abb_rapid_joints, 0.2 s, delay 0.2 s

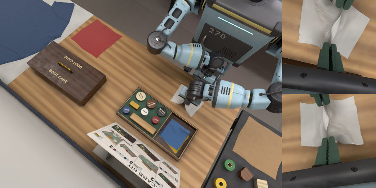R joints 91 9 -100 123 -136 100 113, 344 13 73, 44 0 -90, 1 -100 0, 2. L joints 109 10 -109 86 103 -75 -107, 433 9 72, -20 0 -98, -1 100 1, 3. Torso joints 464. Base. Camera 922 -33 969, -37 -19 -91, -56 82 6
T_ROB_R: MoveAbsJ [91.1,9.3,-100.0,122.9,-135.7,100.0,112.7], vmax, fine, tool0;
T_ROB_R: g_MoveTo 1.8;
T_ROB_L: MoveAbsJ [109.1,10.3,-108.8,86.4,103.0,-74.6,-106.8], vmax, fine, tool0;
T_ROB_L: g_MoveTo 3.4;
Set_torso [464.4];
Set_base [0.0,0.0,0.0];

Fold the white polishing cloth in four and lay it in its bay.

T_ROB_R: MoveAbsJ [97.9,12.4,-94.6,127.2,-128.2,98.7,105.2], vmax, fine, tool0;
T_ROB_R: g_MoveTo 0.0;
T_ROB_L: MoveAbsJ [114.6,13.1,-106.0,88.6,107.7,-77.7,-101.0], vmax, fine, tool0;
T_ROB_L: g_MoveTo 6.0;
Set_base [0.0,-0.1,0.0];
